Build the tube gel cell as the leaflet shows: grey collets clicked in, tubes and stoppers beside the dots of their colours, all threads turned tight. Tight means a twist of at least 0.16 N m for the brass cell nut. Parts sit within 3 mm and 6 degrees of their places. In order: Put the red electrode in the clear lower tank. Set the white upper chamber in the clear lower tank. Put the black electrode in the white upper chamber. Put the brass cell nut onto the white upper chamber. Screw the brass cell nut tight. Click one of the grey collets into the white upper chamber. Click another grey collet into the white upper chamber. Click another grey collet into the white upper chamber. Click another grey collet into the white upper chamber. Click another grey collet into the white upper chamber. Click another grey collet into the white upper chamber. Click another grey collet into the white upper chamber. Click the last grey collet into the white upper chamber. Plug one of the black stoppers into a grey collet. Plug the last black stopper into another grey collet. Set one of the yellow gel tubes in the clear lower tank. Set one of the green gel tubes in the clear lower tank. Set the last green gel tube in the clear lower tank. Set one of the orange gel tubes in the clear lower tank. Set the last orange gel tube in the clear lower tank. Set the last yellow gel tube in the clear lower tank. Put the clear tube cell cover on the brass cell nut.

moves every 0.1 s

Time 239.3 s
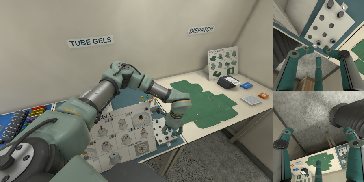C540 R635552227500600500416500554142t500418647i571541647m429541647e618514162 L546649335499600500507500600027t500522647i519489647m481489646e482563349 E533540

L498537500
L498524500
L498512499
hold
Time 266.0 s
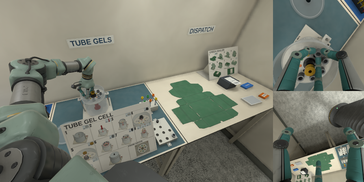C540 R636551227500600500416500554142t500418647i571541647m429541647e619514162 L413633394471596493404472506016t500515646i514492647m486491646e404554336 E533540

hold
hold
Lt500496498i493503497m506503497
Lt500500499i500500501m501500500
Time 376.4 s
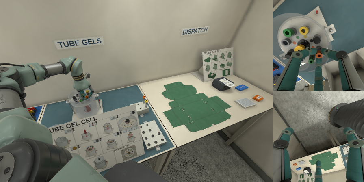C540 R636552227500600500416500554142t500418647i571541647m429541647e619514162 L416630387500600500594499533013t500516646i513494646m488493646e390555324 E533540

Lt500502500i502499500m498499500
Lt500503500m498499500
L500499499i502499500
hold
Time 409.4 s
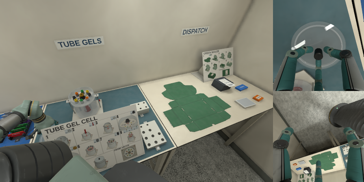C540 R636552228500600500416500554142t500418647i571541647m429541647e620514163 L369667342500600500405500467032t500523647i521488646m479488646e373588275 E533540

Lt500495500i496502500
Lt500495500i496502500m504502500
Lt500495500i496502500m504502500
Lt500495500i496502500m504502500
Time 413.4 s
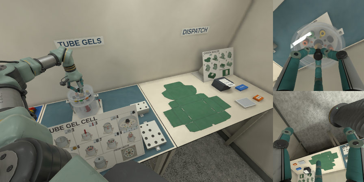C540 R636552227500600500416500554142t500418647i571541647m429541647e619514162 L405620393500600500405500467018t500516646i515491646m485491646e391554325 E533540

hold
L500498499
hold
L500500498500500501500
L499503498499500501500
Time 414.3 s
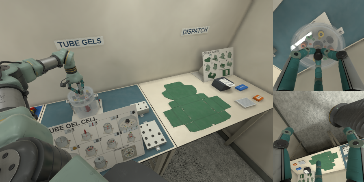C540 R636552227500600500416500554142t500418647i571541647m429541647e619514162 L405623393498600499403498476018t500516646i515491646m485491646e392554325 E533540

L500503499500508500500
L500501498
Li479515485m521513486
hold
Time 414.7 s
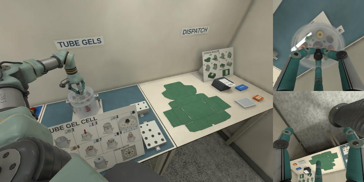C540 R636552227500600500416500554142t500418647i571541647m429541647e619514162 L405624393499600499402498481017t500516646i515491646m485491646e392555326 E533540

hold
Lt500490496i489508494m511507494
L500498499t500499500i499500500m501500500
L500497499t500501500i501499500m499499500
L500496499t500502500i502499500m498499500
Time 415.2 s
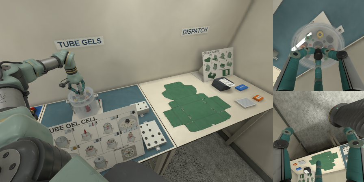C540 R636552227500600500416500554142t500418647i571541647m429541647e619514162 L405624393498600499402498481022t500518647i517490646m484490646e392554326 E533540

L500489499t500503499i503499499m497499499
L500480499t500499499i499501499m501501499
L500467498t500508500i506497500m494496500
L500457498t500517500i514492501m486492501
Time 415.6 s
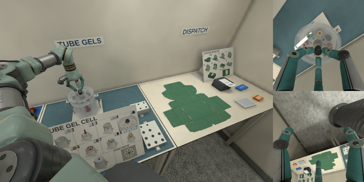C540 R636552227500600500416500554142t500418647i571541647m429541647e619514162 L405619393499600499402498481025t500520646i518489646m482490645e391554325 E533540

L500453498t500518500i514492501m485492501
L500455499
L500465499m495497500e505488504
L501476499i502499500e504489503
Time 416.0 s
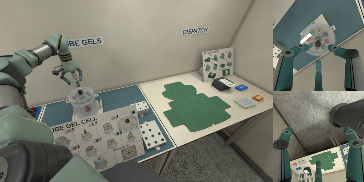C540 R636552227500600500416500554142t500418647i571541647m429541647e619514162 L405603393499600499402498481059t500538646i532481647m468482646e392550325 E533540

L500487498
L500494498
hold
hold
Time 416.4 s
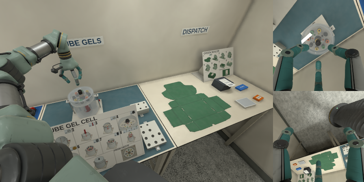C540 R636552227500600500416500554142t500418647i571541647m429541647e619514162 L405601393499600499402498481060t500538646i533481647m467481646e392549325 E533540

hold
hold
L500498498
hold
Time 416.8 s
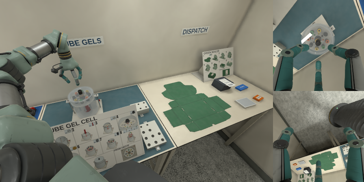C540 R636552227500600500416500554142t500418647i571541647m429541647e619514162 L405601393499600499402498481060t500538646i533481647m467481646e392549325 E533540

hold
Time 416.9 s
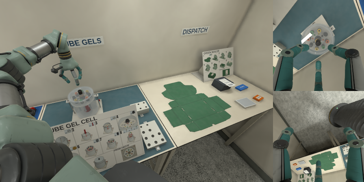C540 R636552227500600500416500554142t500418647i571541647m429541647e619514162 L405601393499600499402498481060t500538646i533481647m467481646e392549325 E533540

hold
hold
hold
hold
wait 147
done
